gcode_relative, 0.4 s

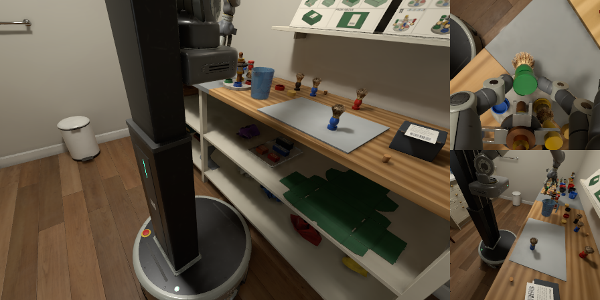R 515 465 1027, -12 16 -98, 74 67 2, 33, tips 0 -29 176, 30 114 166, 0 27 178, -30 117 163. Base. Camera -310 -583 1226, 54 64 -55, 77 -63 3

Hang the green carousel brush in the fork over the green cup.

G91 G1 X11.6 Y-11.2 Z-13.9 A0.2 B-0.1 C0.0 S18.1
